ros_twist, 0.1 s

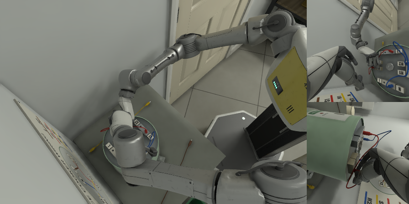R 801 -55 920, 79 40 -46, -43 90 5, 0, tips 18 42 121, 19 62 122, 7 48 68, -11 46 60. L 772 8 1076, 43 -10 -90, 22 97 0, 22, tips 15 -24 122, 17 -77 123, 7 -47 80, -11 -44 71. Base. Camera 682 291 1820, -7 -44 -90, -98 21 -2

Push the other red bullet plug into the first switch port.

right_twist: {linear: {x: -0.003, y: -0.001, z: -0.022}, angular: {x: 0.00, y: 0.00, z: 0.00}}
right_gripper: {position: 0.000}
right_thumb: {thumb_x: 0.000, thumb_y: 0.000, thumb_z: 0.000}
right_index: {index_x: 0.000, index_y: 0.000, index_z: 0.000}
right_middle: {middle_x: 0.000, middle_y: 0.000, middle_z: 0.000}
right_ring: {ring_x: 0.000, ring_y: 0.000, ring_z: 0.000}
left_twist: {linear: {x: 0.000, y: 0.000, z: 0.000}, angular: {x: 0.00, y: 0.00, z: 0.00}}
left_gripper: {position: 0.022}
left_thumb: {thumb_x: 0.000, thumb_y: 0.000, thumb_z: 0.000}
left_index: {index_x: 0.000, index_y: 0.000, index_z: 0.000}
left_middle: {middle_x: 0.000, middle_y: 0.000, middle_z: 0.000}
left_ring: {ring_x: 0.000, ring_y: 0.000, ring_z: 0.000}
cmd_vel: {linear: {x: 0.000, y: 0.000}, angular: {z: 0.00}}
